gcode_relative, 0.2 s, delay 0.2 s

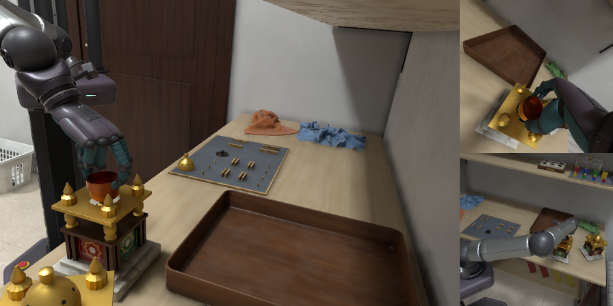R 702 0 199, 1 1 -100, 78 62 2, 52, tips 15 11 124, 24 78 125, 6 78 125, -10 43 56, -22 42 51. Camera 1263 -113 472, -77 52 -37, 53 84 8

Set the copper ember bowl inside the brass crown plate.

G91 G1 X-0.1 Y-0.1 Z-4.3 A-0.3 B-0.3 C-0.5 S36.8
